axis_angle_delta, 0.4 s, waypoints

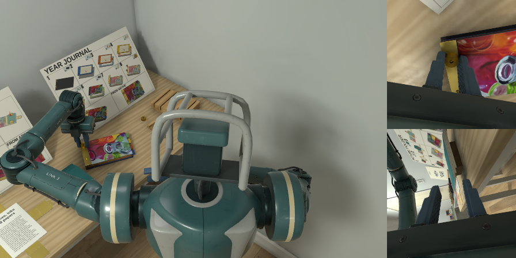R 293 166 65, 0 99 -17, 6 -17 -98, 34. L 468 425 39, 0 -1 -100, -4 -100 1, 20. Base. Camera -556 30 1071, 73 -1 -68, -1 -100 0

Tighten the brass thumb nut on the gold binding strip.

right position: 0.0 0.0 0.0
left position: -0.1 0.0 -0.2; gripper: 3.5
base: 0.0 0.0 0.0
